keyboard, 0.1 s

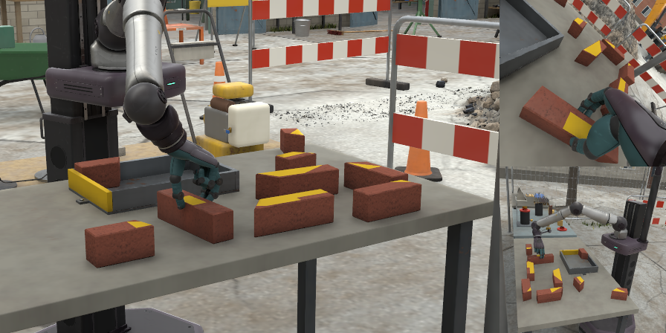R -111 479 1576, 0 100 0, 79 0 61, 42, tips 15 18 124, 23 75 126, 6 75 125, -10 40 58, -22 41 52. Base. Camera 1340, 0 25 97, 100 0 0

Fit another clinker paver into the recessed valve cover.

> r16 w9 x15
